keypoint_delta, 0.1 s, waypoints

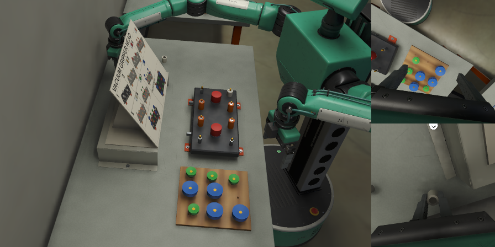R -251 1122 1426, 0 100 1, -26 1 -96, 22. L 318 887 756, 0 100 0, 28 0 -96, 110. Base. Camera 1151, 4 72 69, 100 -5 0

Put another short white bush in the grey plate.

R595479511498501491501500507 L501500501500499499500499499
